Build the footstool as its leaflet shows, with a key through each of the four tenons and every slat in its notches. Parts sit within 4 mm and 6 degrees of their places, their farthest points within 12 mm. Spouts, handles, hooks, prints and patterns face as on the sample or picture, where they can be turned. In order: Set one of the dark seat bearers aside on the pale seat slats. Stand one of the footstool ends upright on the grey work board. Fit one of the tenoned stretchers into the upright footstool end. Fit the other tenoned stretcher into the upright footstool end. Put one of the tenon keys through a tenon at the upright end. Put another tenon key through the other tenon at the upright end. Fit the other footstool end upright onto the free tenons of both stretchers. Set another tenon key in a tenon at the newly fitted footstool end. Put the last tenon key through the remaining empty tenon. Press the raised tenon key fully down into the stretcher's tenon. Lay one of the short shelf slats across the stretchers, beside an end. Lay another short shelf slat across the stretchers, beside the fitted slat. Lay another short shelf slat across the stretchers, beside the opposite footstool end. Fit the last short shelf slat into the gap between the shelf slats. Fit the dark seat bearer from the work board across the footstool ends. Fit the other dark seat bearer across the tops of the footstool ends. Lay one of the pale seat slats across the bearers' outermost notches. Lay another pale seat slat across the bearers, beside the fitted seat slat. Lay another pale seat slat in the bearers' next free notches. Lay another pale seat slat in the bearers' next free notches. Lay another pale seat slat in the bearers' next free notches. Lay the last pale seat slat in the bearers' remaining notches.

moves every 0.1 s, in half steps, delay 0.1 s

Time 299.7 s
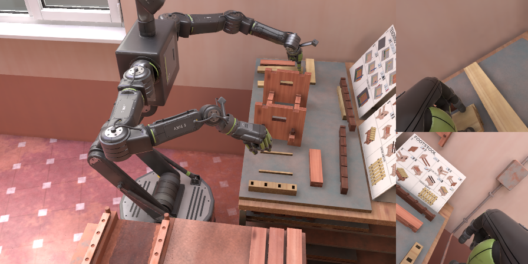C540 R543735501533594496594466489017t515525625i515569626m507544575r490540566l478539559e432702479 L617781704520598497482501402015t515474624i515433625m507456565r490458557l478459552e530716700

Li500500499m500500503r500501503l500501502
Lt500502500i500497500m500500508r500502507l501502506
L496496504t500514501i500486501r500501506l500501505
L488488511500500503500
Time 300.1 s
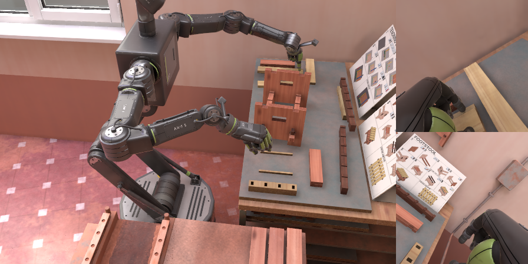C540 R543735501533594496594466489017t515525625i515569626m507544575r490540566l478539559e432702479 L617781704520598497482500402016t515475624i516431625m507457572r490460564l479461558e530716700

L475480524501500507500l500500501
L458476537503498509500
L444480554503498511500
L431490566502498517500
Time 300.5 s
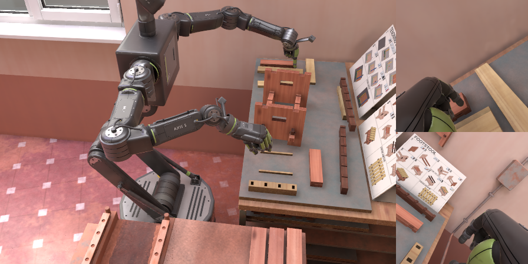C540 R543735501533594497594467489017t515525625i515569626m507544575r490540566l478539559e432702479 L610777710515599498482501402034t515487625i515420626m507456574r490460566l479461560e527714706

L429500568502498520500
L436512561502498517500e468494542
L452516546503498511500e475494529
L468514528501498507500
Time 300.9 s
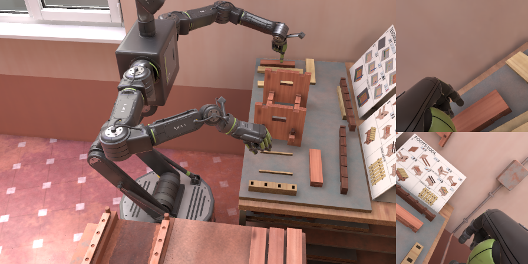C540 R543735502533594496594467489017t515525625i515569626m507544575r490540566l478539559e432703479 L595779724502600500484501401034t515487625i515420626m507456574r490460566l479461560e519712718

L483508514
L493502504500500503500
L499498501
hold
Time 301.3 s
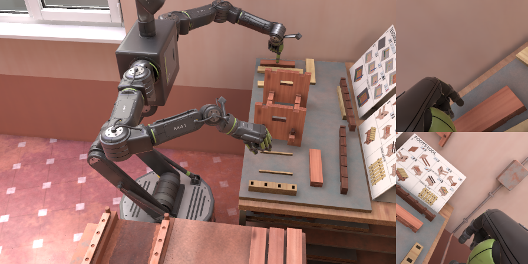C540 R543735502533594496594466489017t515525625i515569626m507544575r490540566l478539559e432703479 L592780726499600501484500401034t515487625i515420626m507456574r490460566l479461560e516712720

hold
L497504500
L499510499
L500518500
L500522500501500499500
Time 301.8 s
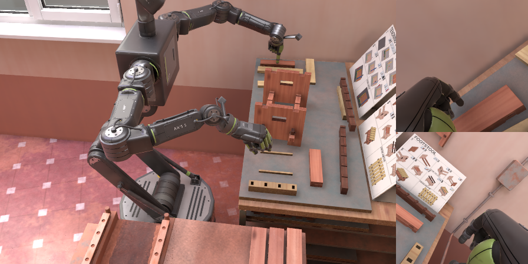C540 R543735502533594496594466489017t515525625i515569626m507544575r490540566l478539559e432703479 L592781726499600501484500401034t515487625i515420626m507456574r490460566l479461560e517713720

L500522500
L500518500
L497514500
L497508500
